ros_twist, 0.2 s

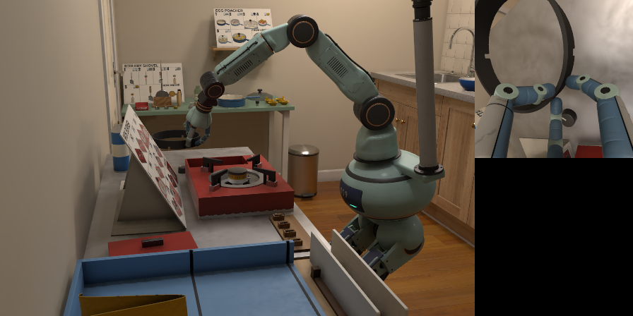R 551 -284 93, 22 -43 -87, -39 78 -49, 22, tips 0 -6 138, 20 15 148, -21 16 148. Base. Camera 917 1371 535, -30 -91 -29, -95 31 0

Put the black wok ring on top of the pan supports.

twist: {linear: {x: -0.036, y: 0.111, z: 0.164}, angular: {x: -0.01, y: -0.01, z: 0.53}}
gripper: {position: 0.008}
thumb: {thumb_x: 0.000, thumb_y: 0.000, thumb_z: 0.000}
index: {index_x: 0.000, index_y: 0.000, index_z: 0.000}
middle: {middle_x: 0.000, middle_y: 0.000, middle_z: 0.000}
cmd_vel: {linear: {x: 0.000, y: 0.000}, angular: {z: 0.00}}
